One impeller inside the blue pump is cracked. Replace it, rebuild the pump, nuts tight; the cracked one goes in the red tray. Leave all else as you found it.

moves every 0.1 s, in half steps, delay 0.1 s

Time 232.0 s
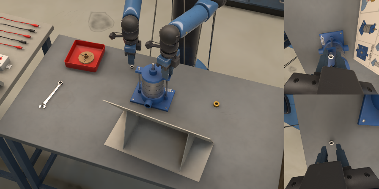C553 R481846564500600500491500400026e489767641 L520814514500600500447500415021e570761577

L500500500500396500479
L502500500500436500500
L500498500500478500500
L500500500
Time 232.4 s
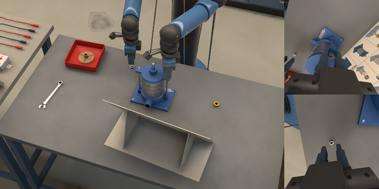C553 R481846564500600500491500400026e489767641 L521814515500600500506500400015e570761577

L500500500
hold
hold
hold
L500500498498548500500
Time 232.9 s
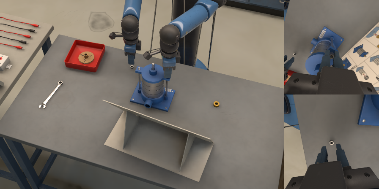C553 R481846564500600500491500400026e489767641 L520814515500600501506501400012e570761577

L500500498498596500500
L500500498500612500500
L500500498500614500500
L500500498500614500500
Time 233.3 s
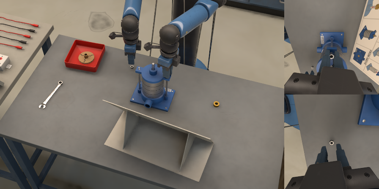C553 R481846564500600500491500400026e489767641 L521814515500600500433500426012e570761577

L500500498500614500500
L500500498500614500500
L500500498500612500500
L500500498500614500500
